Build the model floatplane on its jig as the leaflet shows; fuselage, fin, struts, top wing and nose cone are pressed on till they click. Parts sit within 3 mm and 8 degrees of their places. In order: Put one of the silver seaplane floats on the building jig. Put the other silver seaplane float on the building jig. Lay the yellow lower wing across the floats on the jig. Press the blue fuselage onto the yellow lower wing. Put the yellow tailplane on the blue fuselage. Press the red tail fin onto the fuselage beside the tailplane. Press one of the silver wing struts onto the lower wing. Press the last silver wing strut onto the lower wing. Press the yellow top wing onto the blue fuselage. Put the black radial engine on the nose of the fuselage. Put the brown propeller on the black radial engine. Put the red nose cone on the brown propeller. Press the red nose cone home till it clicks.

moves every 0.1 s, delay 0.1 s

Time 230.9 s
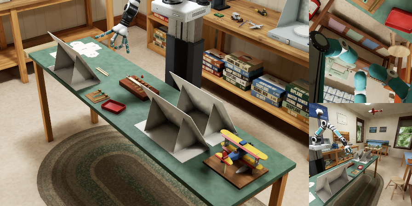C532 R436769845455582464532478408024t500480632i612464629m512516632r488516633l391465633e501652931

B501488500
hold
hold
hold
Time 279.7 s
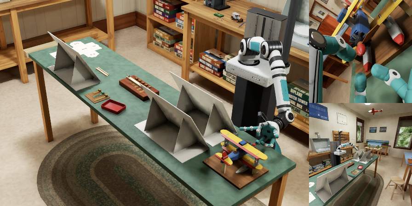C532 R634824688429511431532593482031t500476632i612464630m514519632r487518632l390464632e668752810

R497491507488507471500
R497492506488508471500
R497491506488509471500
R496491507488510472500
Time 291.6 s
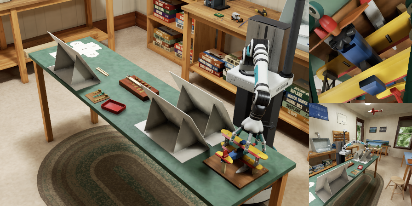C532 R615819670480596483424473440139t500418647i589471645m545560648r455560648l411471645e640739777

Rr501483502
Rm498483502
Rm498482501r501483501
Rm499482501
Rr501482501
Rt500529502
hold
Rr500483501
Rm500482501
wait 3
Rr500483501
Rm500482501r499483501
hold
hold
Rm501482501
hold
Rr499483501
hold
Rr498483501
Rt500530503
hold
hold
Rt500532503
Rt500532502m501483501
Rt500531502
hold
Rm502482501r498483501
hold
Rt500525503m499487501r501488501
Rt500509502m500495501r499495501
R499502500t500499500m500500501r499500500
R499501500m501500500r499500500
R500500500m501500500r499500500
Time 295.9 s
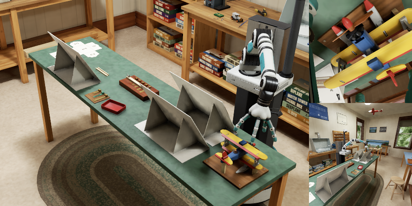C532 R624802677479596482425473440158t500409647i606466635m553572647r447573647l393465634e645728785

R515482513l497499498
R512487509i503499497
R506493505l496499497
Ri502499498l496499496
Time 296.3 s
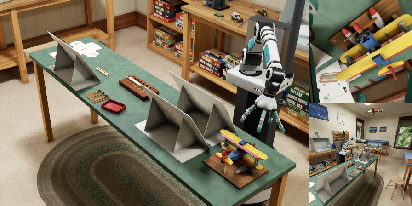C532 R631794682479596482425473440158t500410647i611464631m553572647r447572647l391465633e648721792

Ri503499497
Rl497499497
Rl498499498
hold
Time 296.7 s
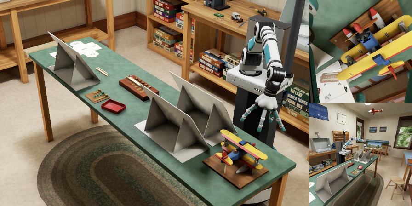C532 R631794682479596483424473440158t500410647i612464630m553572647r447572647l390465632e648721792

Rl496499496
hold
hold
hold
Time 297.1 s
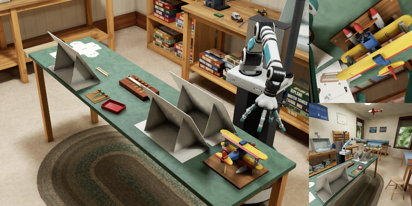C532 R631794682479596483424473440158t500410647i611464630m553572647r447572647l390464632e648721792

hold
hold
hold
hold
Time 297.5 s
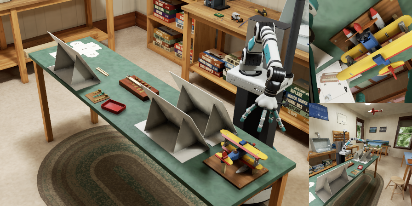C532 R631794682479596483424473440158t500410647i611464630m553572647r447572647l390465632e648721792

done
